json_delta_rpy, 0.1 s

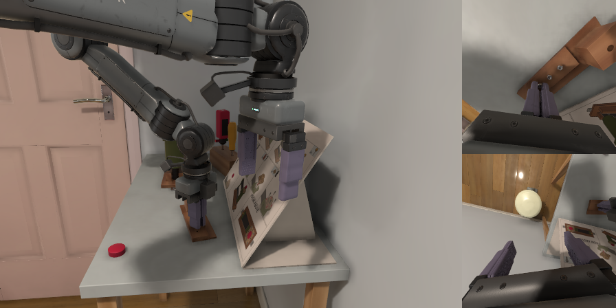R 253 -240 239, 0 0 -100, 0 100 0, 94. L 251 19 29, 0 0 -100, 93 37 0, 8. Base. Camera -11 -576 414, 49 82 -31, 86 -51 2

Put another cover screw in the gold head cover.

{"left": {"position": {"x": 0.1, "y": 1.4, "z": 8.0}, "grip": 0.00}}
